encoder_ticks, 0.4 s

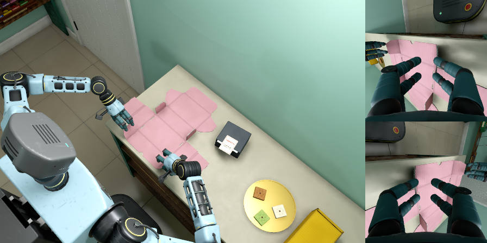R joints 37 53 -65 116 78 -53 -39, 380 -55 72, 3 63 -77, 2 77 63, 23, tips 18 -22 129, 19 17 129, -19 17 129, -19 -21 130. L joints 35 70 -60 110 104 -55 -70, 387 186 72, -2 -63 -78, 3 78 -63, 22, tips 18 21 129, 19 -17 129, -19 -17 129, -19 21 129. Torso joints 733. Base. Camera 104 -404 1270, 34 31 -89, 68 -74 1
2471,2645,1312,3371,2937,1444,1604,23,18,-22,129,19,17,129,-19,17,129,-19,-21,130,2447,2848,1362,3305,3228,1419,1251,22,18,21,129,19,-17,129,-19,-17,129,-19,21,129,733,0,0,2048

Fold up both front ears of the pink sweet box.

2472,2659,1317,3380,2942,1436,1603,38,18,-29,132,19,26,131,-19,26,131,-19,-26,131,2446,2859,1368,3308,3230,1410,1249,28,18,24,131,19,-23,130,-19,-23,130,-19,23,130,732,0,0,2048
